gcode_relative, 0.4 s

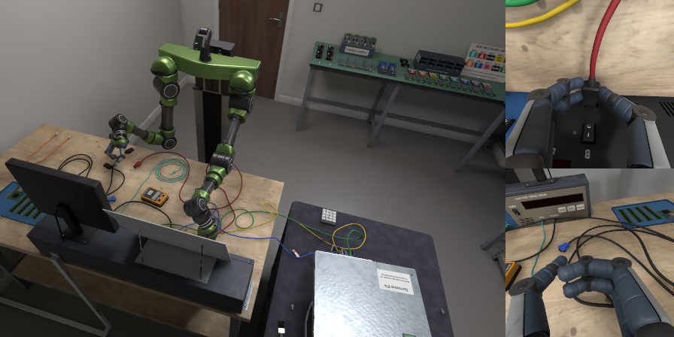R 520 -370 981, 90 -9 -42, -10 -99 0, 3, tips 0 -42 145, 12 -21 103, -12 -22 103. L 817 270 900, 20 -7 -98, 13 99 -5, 19, tips 0 20 144, 12 -17 146, -12 -16 146. Base. Camera 1449 545 2107, -70 -11 -70, -24 97 8

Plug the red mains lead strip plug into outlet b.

T1 G91 G1 X0.0 Y0.0 Z0.0 A0.0 B0.0 C0.0 S3.2
T2 G91 G1 X2.9 Y0.8 Z-2.1 A0.0 B0.0 C0.0 S4.3
